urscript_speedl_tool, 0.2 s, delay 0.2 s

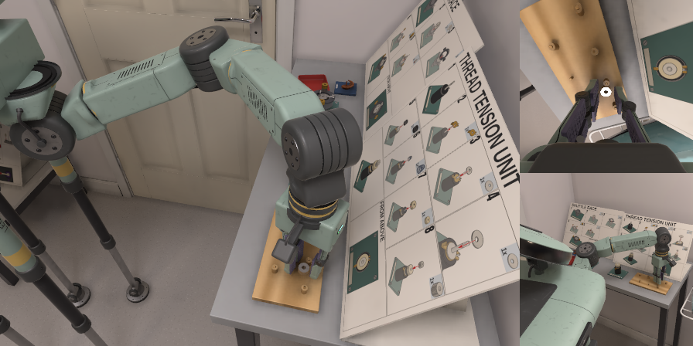R 62 493 295, 0 100 0, 84 0 -54, 26. Camera 529, -1 70 71, 100 2 0

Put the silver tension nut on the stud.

speedl(in_tool([0.000, 0.000, 0.003, 0.00, 0.00, 0.00]), a=5)
rq_move(200)
